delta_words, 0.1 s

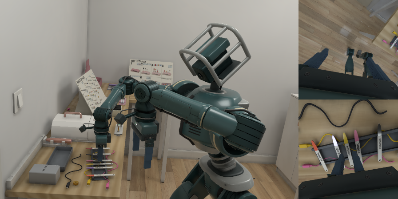R -173 660 1261, -1 100 0, -20 0 98, 24. L 12 434 864, 0 100 0, -32 0 95, 110. Base. Camera 712, 2 28 96, 100 -9 0

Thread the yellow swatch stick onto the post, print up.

R right 0 tipaway 0 L right 0 B500500500
